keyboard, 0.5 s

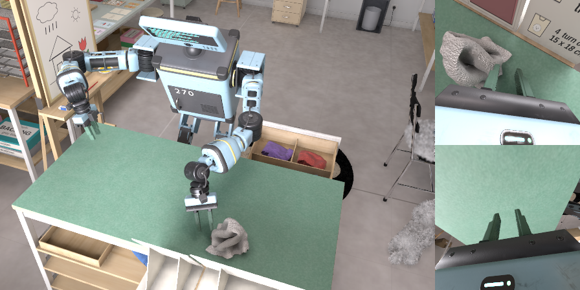R -491 1078 1392, 26 96 -7, 30 -1 95, 32. L -2 1147 953, 17 86 -48, -98 18 -2, 33. Base. Camera 2019, 2 63 78, 100 -4 0

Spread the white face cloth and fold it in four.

L> a4 f10 s12 k2 q3 l2
